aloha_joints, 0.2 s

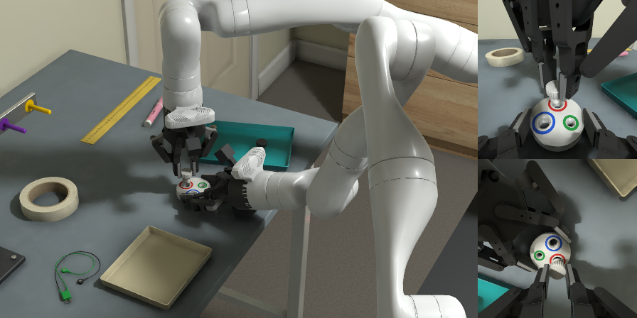R joints 23 67 -35 31 32 87 97, 652 27 869, 0 0 -100, 68 74 0, 23. L joints 58 59 14 113 -50 -54 -2, 621 27 821, 93 -1 -37, -1 -100 0, 69. Camera -96 1053 1813, 42 -69 -59, -85 -52 0
[1.008, 1.032, 0.251, 1.974, -0.873, -0.937, -0.027, 0.81, 0.409, 1.176, -0.616, 0.533, 0.560, 1.520, 1.691, 0.27]

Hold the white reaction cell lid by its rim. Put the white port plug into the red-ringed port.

[1.007, 1.033, 0.251, 1.974, -0.872, -0.937, -0.029, 0.71, 0.408, 1.186, -0.614, 0.523, 0.561, 1.518, 1.698, 0.17]
